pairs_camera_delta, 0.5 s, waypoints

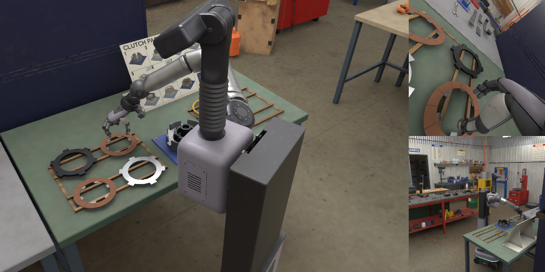R -326 -11 1382, -2 78 62, -98 10 -16, 53, tips 13 6 104, 19 72 105, 5 72 105, -8 34 56. Base. Camera 928, 2 -78 -62

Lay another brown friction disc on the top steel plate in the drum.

position x=-1 y=+5 z=+8 rotation rx=+0.2 ry=+0.0 rz=+0.0 grip=+1 thumb thumb_x=+0 thumb_y=+0 thumb_z=+0 index index_x=+0 index_y=+0 index_z=+0 middle middle_x=+0 middle_y=+0 middle_z=+0 ring ring_x=+0 ring_y=+0 ring_z=+0 | base forward=+0 left=+0 turn_left=+0.0
